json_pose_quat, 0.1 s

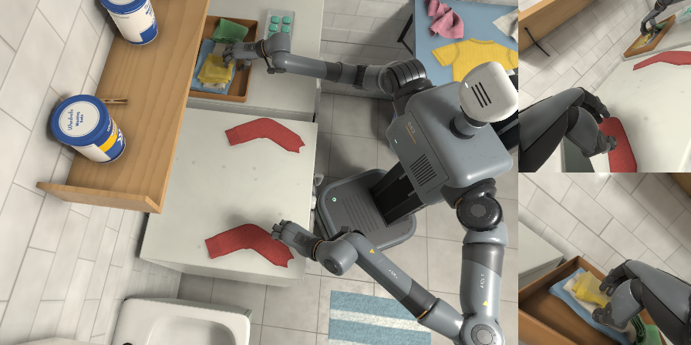R 496 -624 931, 36 -20 -91, 80 -43 41, 34, tips 17 21 124, 26 72 125, 6 72 125, -15 72 121. L 543 68 990, 14 -17 -98, -59 78 -22, 34, tips 17 -22 123, 26 -73 125, 6 -72 124, -15 -72 121. Base. Camera 692 213 2095, -11 -31 -94, -94 34 0
{"right": {"position": [0.496, -0.624, 0.931], "rotation": [0.182, 0.838, 0.503, 0.108], "gripper": 0.034, "thumb": [0.017, 0.021, 0.124], "index": [0.026, 0.072, 0.125], "middle": [0.006, 0.072, 0.125], "ring": [-0.015, 0.072, 0.121]}, "left": {"position": [0.543, 0.068, 0.990], "rotation": [0.039, -0.319, 0.941, -0.102], "gripper": 0.034, "thumb": [0.017, -0.022, 0.123], "index": [0.026, -0.073, 0.125], "middle": [0.006, -0.072, 0.124], "ring": [-0.015, -0.072, 0.121]}, "base": [0.000, 0.000, 0.000]}

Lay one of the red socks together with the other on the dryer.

{"right": {"position": [0.492, -0.629, 0.955], "rotation": [0.144, 0.846, 0.507, 0.085]}, "left": {"position": [0.544, 0.068, 0.990], "index": [0.026, -0.072, 0.125], "middle": [0.006, -0.073, 0.124]}}
